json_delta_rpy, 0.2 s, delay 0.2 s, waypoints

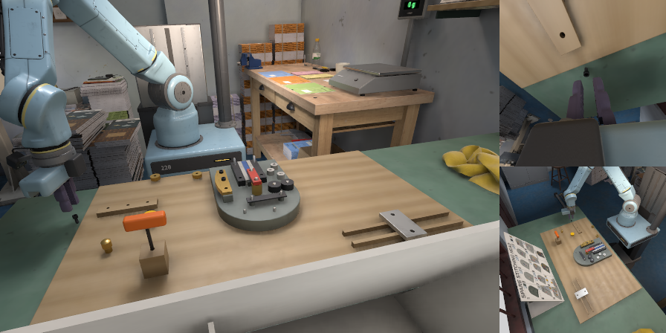R 473 -209 53, 0 0 -100, 98 -19 0, 15. Camera 1021 46 349, -88 19 -44, 23 97 -4

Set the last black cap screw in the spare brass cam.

{"arm": {"position": {"x": -1.0, "y": -0.5, "z": -14.5}, "rotation": {"roll": 0.0, "pitch": 0.0, "yaw": 0.5}}}
